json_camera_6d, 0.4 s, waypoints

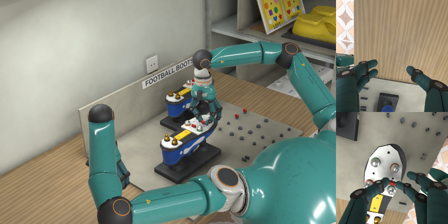R 132 25 1728, 6 86 50, 91 16 -38, 24, tips 0 -14 145, 12 40 147, -12 14 148. L -172 214 1441, 6 86 51, -81 -25 52, 62, tips 0 40 145, 12 -39 146, -12 -39 147. Base. Camera 1076, -5 -86 -50
{"right": {"position": [0.132, 0.025, 1.728], "rotation": [0.403, -0.482, 0.778, 0.913, 0.157, -0.376], "gripper": 0.024, "thumb": [0.000, -0.014, 0.145], "index": [0.012, 0.040, 0.147], "middle": [-0.012, 0.014, 0.148]}, "left": {"position": [-0.172, 0.214, 1.441], "rotation": [-0.577, 0.446, -0.684, -0.814, -0.254, 0.522], "gripper": 0.062, "thumb": [0.000, 0.040, 0.145], "index": [0.012, -0.039, 0.146], "middle": [-0.012, -0.039, 0.147]}, "base": [0.000, 0.000, 0.000]}

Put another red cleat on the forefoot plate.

{"right": {"position": [0.134, 0.029, 1.732], "rotation": [0.406, -0.441, 0.801, 0.912, 0.132, -0.389], "gripper": 0.008, "thumb": [0.000, -0.010, 0.143], "index": [0.012, 0.040, 0.147], "middle": [-0.012, 0.008, 0.146]}, "left": {"position": [-0.172, 0.214, 1.441], "rotation": [-0.577, 0.446, -0.684, -0.814, -0.254, 0.522], "gripper": 0.063, "thumb": [0.000, 0.041, 0.145], "index": [0.012, -0.039, 0.146], "middle": [-0.012, -0.039, 0.147]}, "base": [0.000, 0.000, 0.000]}
